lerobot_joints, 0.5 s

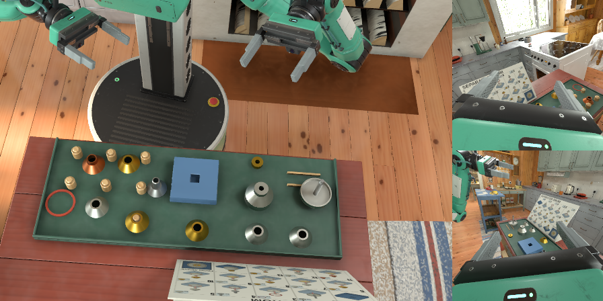R joints 77 45 -75 144 25 -32 -133, 409 39 317, 35 93 -7, 91 -32 25, 110. L joints 3 61 50 139 -100 68 -2, 440 404 425, 94 -31 -14, -34 -88 -34, 110. Torso joints 565. Base. Camera 1094 403 1233, -48 -5 -88, -22 97 7
{"right_j1.pos": 77.3, "right_j2.pos": 45.0, "right_j3.pos": -75.2, "right_j4.pos": 143.7, "right_j5.pos": 25.4, "right_j6.pos": -31.6, "right_j7.pos": -132.5, "right_grip.pos": 100, "left_j1.pos": 3.2, "left_j2.pos": 61.1, "left_j3.pos": 49.8, "left_j4.pos": 139.5, "left_j5.pos": -99.7, "left_j6.pos": 68.3, "left_j7.pos": -2.1, "left_grip.pos": 100, "t1.pos": 565.1, "forward.pos": 0.0, "left.pos": 0.0, "turn_left.pos": 0.0}

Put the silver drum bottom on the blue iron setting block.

{"right_j1.pos": 77.3, "right_j2.pos": 45.0, "right_j3.pos": -75.2, "right_j4.pos": 143.8, "right_j5.pos": 25.5, "right_j6.pos": -31.6, "right_j7.pos": -132.5, "right_grip.pos": 100, "left_j1.pos": 12.8, "left_j2.pos": 67.6, "left_j3.pos": 29.4, "left_j4.pos": 135.6, "left_j5.pos": -104.0, "left_j6.pos": 68.7, "left_j7.pos": 11.5, "left_grip.pos": 100, "t1.pos": 565.1, "forward.pos": -0.2, "left.pos": 0.0, "turn_left.pos": 0.0}
